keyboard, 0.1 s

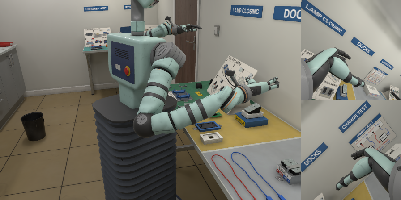R 402 290 862, 42 -5 91, 91 -5 -42, 81, tips 13 -10 103, 18 89 104, 3 90 105. L 243 166 1427, 41 9 -91, -91 10 -41, 52, tips 13 5 104, 13 -82 105, 5 -37 63. Base. Camera 652, -2 38 92, 100 4 0

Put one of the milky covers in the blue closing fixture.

L> a2 f25 s1 i5 j1 x17 thumb 0 -4 -6 index 0 2 -1
